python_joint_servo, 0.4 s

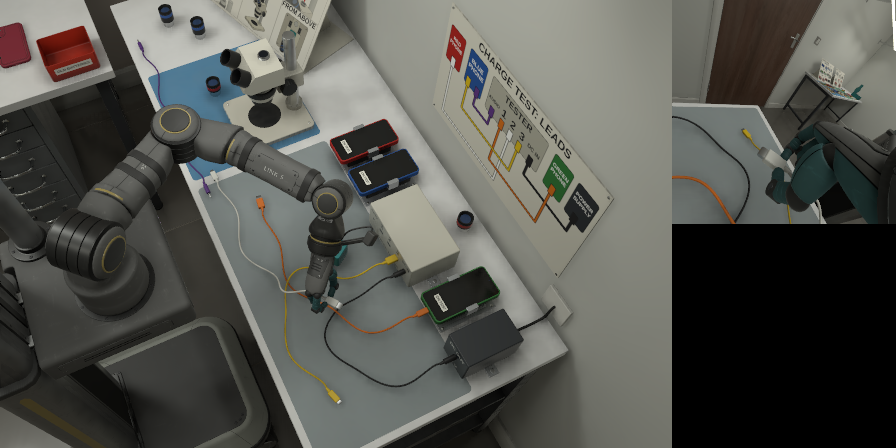R joints -44 89 -83 98 48 76 105, 414 -185 134, 9 -23 -97, -84 -54 5, 6, tips 15 25 91, 16 49 92, 5 38 53. Torso joints 584. Base. Camera 215 -637 1300, 22 45 -87, 90 -43 0
arm.servo_j([-0.761, 1.554, -1.450, 1.711, 0.841, 1.323, 1.841])
arm.gripper.move(0.006)
arm.move_thumb(0.015, 0.025, 0.091)
arm.move_index(0.016, 0.049, 0.092)
arm.move_middle(0.005, 0.038, 0.053)
torso.move(0.584)
base.move(0.000, 0.000, 0.000)

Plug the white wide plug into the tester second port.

arm.servo_j([-0.904, 1.536, -1.428, 1.751, 0.847, 1.138, 1.666])
arm.gripper.move(0.000)
arm.move_thumb(0.016, 0.035, 0.086)
arm.move_index(0.017, 0.041, 0.088)
arm.move_middle(0.005, 0.037, 0.053)
